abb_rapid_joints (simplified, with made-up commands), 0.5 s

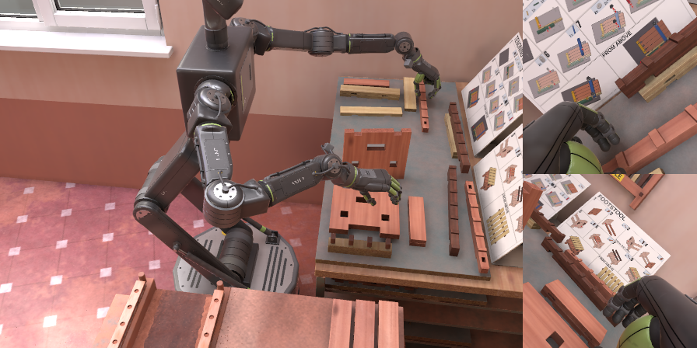R joints 61 72 -72 118 40 -38 48, 520 -264 940, 33 10 -94, 90 28 34, 37, tips 15 21 124, 21 73 126, 4 72 125, -12 73 121, -28 75 109. L joints 65 35 -45 37 59 -54 -8, 684 419 857, -1 0 -100, -100 1 1, 27, tips 15 -26 124, 24 -67 125, 6 -68 125, -10 -40 66, -21 -39 60. Torso joints 407. Base. Camera 419 -1382 1972, -16 74 -65, 98 17 -4
T_ROB_R: MoveAbsJ [60.9,72.4,-71.5,117.7,39.6,-38.3,47.5], v10, fine, tool0;
T_ROB_R: g_MoveTo 36.9;
T_ROB_R: Set_thumb [15.2,20.7,124.5];
T_ROB_R: Set_index [20.7,72.7,125.8];
T_ROB_R: Set_middle [3.5,72.5,125.1];
T_ROB_R: Set_ring [-12.2,72.8,121.2];
T_ROB_R: Set_little [-27.8,74.5,109.3];
T_ROB_L: MoveAbsJ [65.1,34.8,-45.4,37.2,59.0,-54.0,-7.8], v10, fine, tool0;
T_ROB_L: g_MoveTo 26.7;
T_ROB_L: Set_thumb [14.9,-25.9,124.1];
T_ROB_L: Set_index [23.9,-67.4,125.1];
T_ROB_L: Set_middle [6.4,-67.6,125.3];
T_ROB_L: Set_ring [-9.8,-40.1,66.0];
T_ROB_L: Set_little [-21.3,-39.3,59.7];
Set_torso [407.1];
Set_base [0.0,0.0,0.0];

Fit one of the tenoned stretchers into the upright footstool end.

T_ROB_R: Set_thumb [15.1,20.1,124.4];
T_ROB_R: Set_middle [3.2,73.2,125.1];
T_ROB_R: Set_ring [-12.1,72.8,121.3];
T_ROB_R: Set_little [-27.7,74.7,109.3];
T_ROB_L: MoveAbsJ [62.5,34.6,-44.8,37.1,58.7,-50.9,-7.6], v50, fine, tool0;
T_ROB_L: g_MoveTo 26.8;
T_ROB_L: Set_thumb [15.0,-25.7,124.1];
T_ROB_L: Set_index [24.0,-67.6,125.1];
T_ROB_L: Set_middle [6.4,-67.4,124.9];
T_ROB_L: Set_ring [-9.8,-40.1,66.1];
T_ROB_L: Set_little [-21.1,-39.3,59.8];
Set_base [0.0,-0.1,0.0];
